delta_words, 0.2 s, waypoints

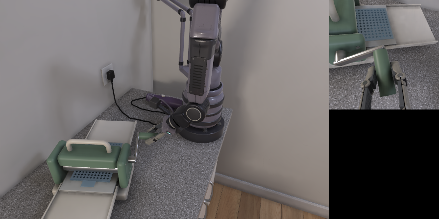R -43 466 567, -65 70 28, 6 -32 94, 23. Camera 617, 0 54 84, 100 0 0

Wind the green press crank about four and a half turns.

R down 37 away 10 tipaway 0 close 5
